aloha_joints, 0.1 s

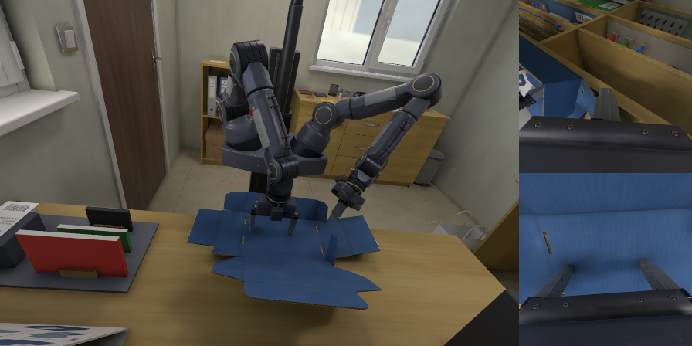R joints -24 58 -8 86 -17 44 33, 508 -32 15, 1 0 -100, 0 100 0, 110. L joints 48 44 27 127 -52 -10 24, 428 189 11, 48 -50 -72, 2 83 -56, 0. Torso joints 484. Base. Camera 1058 -146 560, -85 8 -53, 2 99 12
[0.846, 0.760, 0.472, 2.221, -0.903, -0.180, 0.413, 0.00, -0.425, 1.019, -0.145, 1.498, -0.303, 0.762, 0.578, 1.00, 0.484, 0.000, 0.000, 0.000]

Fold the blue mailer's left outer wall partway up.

[0.968, 0.748, 0.719, 2.186, -0.947, 0.072, 0.496, 0.00, -0.418, 1.033, -0.143, 1.503, -0.306, 0.752, 0.569, 1.00, 0.484, 0.000, 0.000, 0.000]
